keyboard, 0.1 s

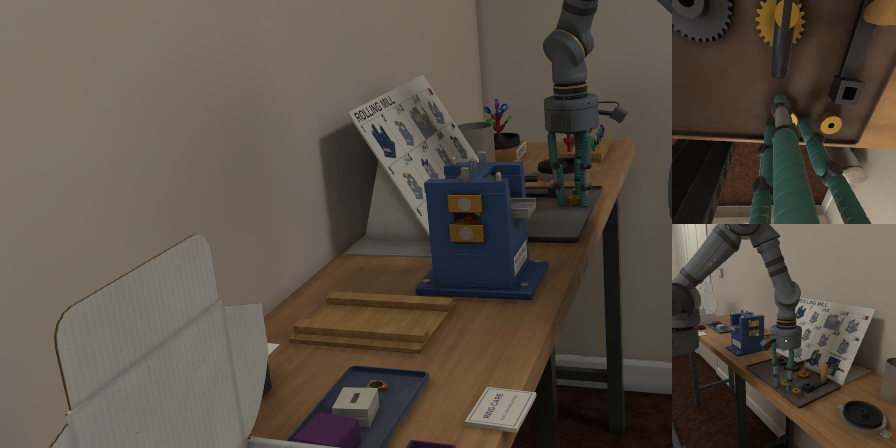R 417 489 1672, 0 100 0, -45 0 89, 37. Base. Camera 511, -3 28 96, 99 12 0

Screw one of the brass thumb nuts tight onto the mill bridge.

> x16
